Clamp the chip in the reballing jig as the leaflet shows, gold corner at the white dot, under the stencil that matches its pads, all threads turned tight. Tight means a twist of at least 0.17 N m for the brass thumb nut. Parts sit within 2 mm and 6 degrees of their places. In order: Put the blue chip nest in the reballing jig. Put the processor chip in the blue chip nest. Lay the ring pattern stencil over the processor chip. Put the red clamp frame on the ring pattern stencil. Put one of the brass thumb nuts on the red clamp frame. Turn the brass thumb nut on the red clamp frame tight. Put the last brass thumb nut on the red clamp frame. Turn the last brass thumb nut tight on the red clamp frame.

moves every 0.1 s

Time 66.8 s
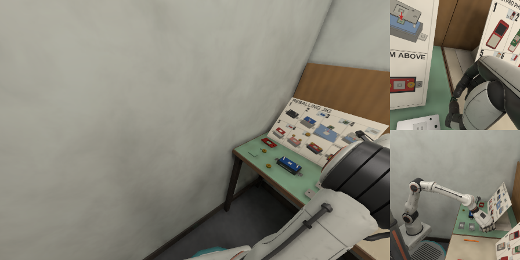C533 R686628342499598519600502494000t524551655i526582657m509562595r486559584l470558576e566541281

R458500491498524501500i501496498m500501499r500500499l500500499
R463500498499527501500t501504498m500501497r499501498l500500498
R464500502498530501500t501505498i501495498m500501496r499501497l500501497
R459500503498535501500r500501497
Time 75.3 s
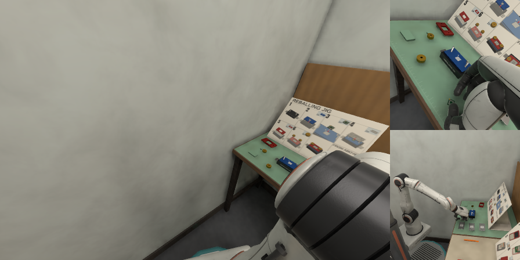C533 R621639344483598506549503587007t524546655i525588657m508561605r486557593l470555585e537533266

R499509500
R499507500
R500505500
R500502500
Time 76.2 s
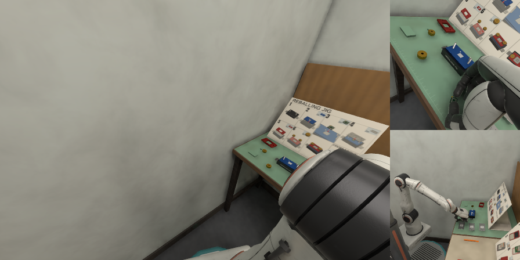C533 R620644344483598506549503587001t524550655i525584657m508561605r486557593l470555585e538533267

Rt500503500i500495500
Rt500503500i500495500m500501501
Rt500499499i500499499
R499501500t501502498i501497498m500501498r500500498l500501498
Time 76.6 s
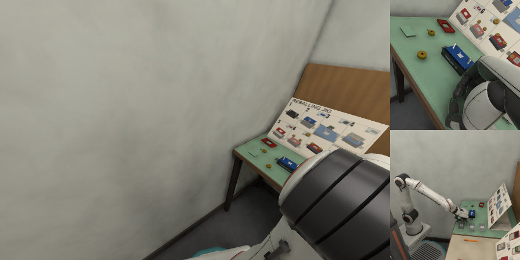C533 R620644344483598506549503587000t524551655i526582657m509561605r486557593l470555585e538533267

Rt501503497i501496497m500500495r500500496l501500496
Rr500500496l501501496
Rm500500495r500500496l501501496
Rm500500496r500500496l501501496
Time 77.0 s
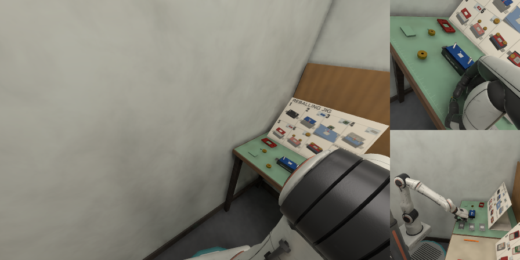C533 R620644344483598506549503587000t525550655i526582656m509562599r486557588l470556580e538533267

Rm500500496r500500496
Rt500505498i500495498m500500496r499501496l500501497
R500496500i501495498m500500496r499501496l500501497
R500490500m500500496r500501496l500501497
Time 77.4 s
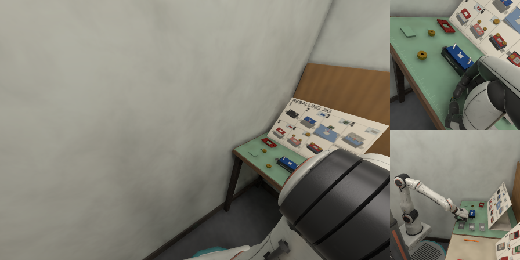C533 R620643344483598506549503587000t524550655i526582657m509562594r486558584l470558576e538533267

R500479500t501506498m500501496r500501497l500501497
R500471500t501505498r500502498
R501469505499503500500
R502472512499506500500t501506498m500501498r499502498l500501499
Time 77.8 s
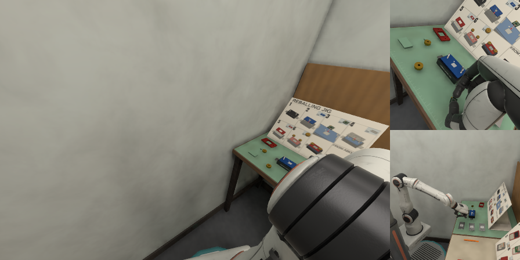C533 R621631346484598507552503586001t524550655i526581657m509563590r486560581l469559573e534532264

R505482522500510500500
R508492531500515500500
R509498536500517500500
R508499536500517499500
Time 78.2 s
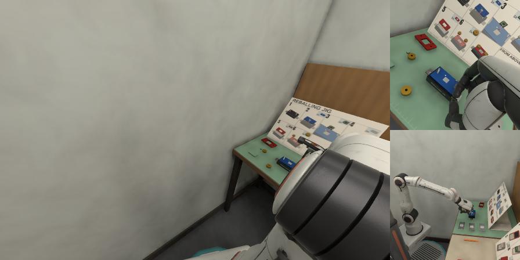C533 R624627358484598509567504574001t524550655i526582657m509564589r485561579l469559572e536533266

R508500536500517499500
R508501535501516499500
R507504532501515498500
R504511523501511498500
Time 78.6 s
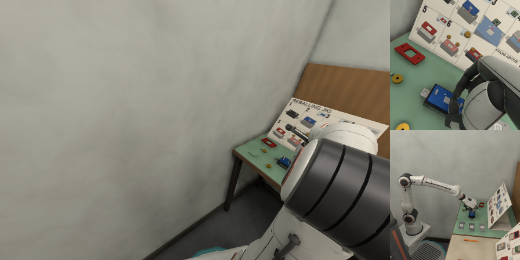C533 R628629374488598513584503554001t525550655i526582657m509564589r485561579l469560572e541533272

R502518512500506499500
R501517504
R500512501
R499506499501500499500t500504497i500496498
